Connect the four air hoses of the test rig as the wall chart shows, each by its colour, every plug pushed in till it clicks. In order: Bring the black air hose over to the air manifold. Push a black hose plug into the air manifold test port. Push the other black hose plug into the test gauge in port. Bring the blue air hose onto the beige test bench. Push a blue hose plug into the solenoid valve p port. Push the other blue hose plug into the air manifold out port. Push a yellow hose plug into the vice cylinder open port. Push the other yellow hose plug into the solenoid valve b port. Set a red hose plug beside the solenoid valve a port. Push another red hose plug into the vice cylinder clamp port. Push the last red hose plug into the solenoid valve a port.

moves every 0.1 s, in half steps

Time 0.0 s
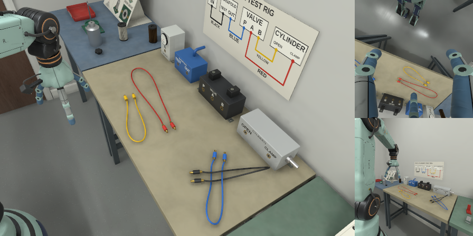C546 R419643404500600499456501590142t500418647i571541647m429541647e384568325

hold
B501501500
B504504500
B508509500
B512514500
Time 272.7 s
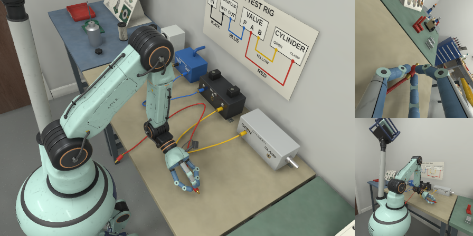C546 R518715378555538426432469434013t500484645i510506644m486509646e483604420

R466502586t500504499i499499500m504497498
R462502592500498500500t500505498i497499499m506496497
R459500595502494499500t500506497i496498498m507495496
R457500591502490499500t500507497i496498498m508493496
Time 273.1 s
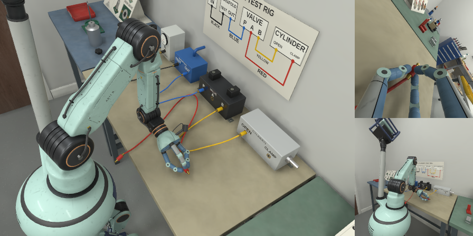C546 R509715398557538427433470432010t500486645i508505643m487510646e473605433

R456500592502484499500i496497497m508492495
R460500592501480497500t500508496i496497497m509491494
R476498589503478497500i496498498
R495498582503476497500i497499499m508491495
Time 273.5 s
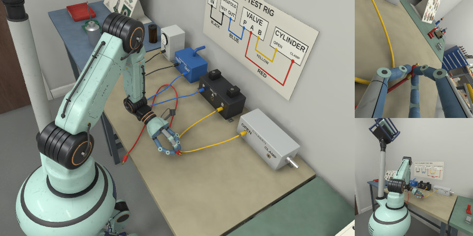C546 R503715418568537437444472422008t500486645i506503642m488510645e461605443

R515496573504474494500t500507496i499500500m506492496
R529496564506474494500t500505497i501501501m504493497
R532496548505478496500t500506497m505493497
R528496533503484497500
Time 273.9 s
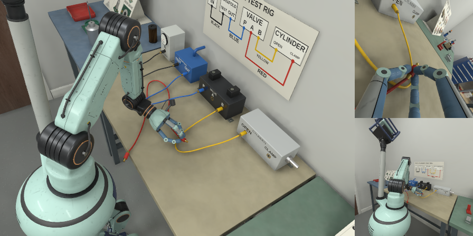C546 R509714431579537451457476413009t500485645i507504643m488510645e458606445

R518498515503490497500m504493497
R508500506
Rm504492497
hold
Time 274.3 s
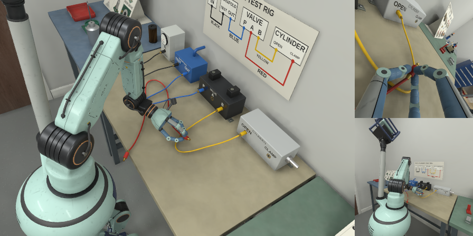C546 R511714432581536454459478411009t500485645i507504643m488510646e459606445

hold
R515498495500492500500
R533496491502484499500
R547494488504478499500
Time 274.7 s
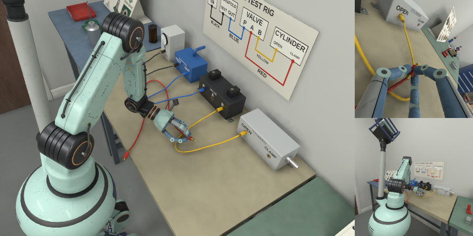C546 R514714432583537459465478409010t500485645i507504643m487509646e461605443

R553494488504472499500t500507497m506491496
R552494492504468499500t500508496i499499499m507491495
R549492500506466498500t500509496i498498499m508490495
R541492509506464498500t500510495i497498498m509490494
